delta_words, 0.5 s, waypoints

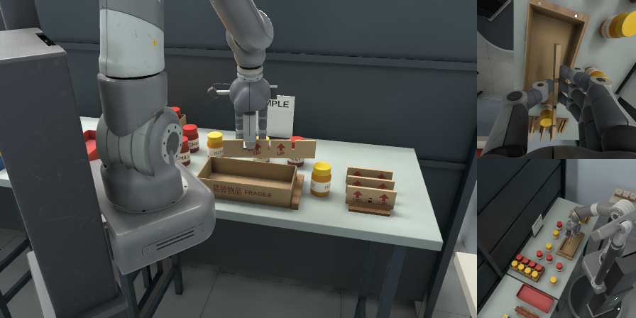R 28 445 923, 2 99 11, 6 -11 99, 2, tips 0 -15 175, 30 11 178, 0 11 178, -30 11 178. Camera 591, 0 48 88, 100 1 0

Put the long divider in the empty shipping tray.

R left 57 down 26 near 10 ccw 2 close 2t500510496i500495498m500495498r500495498
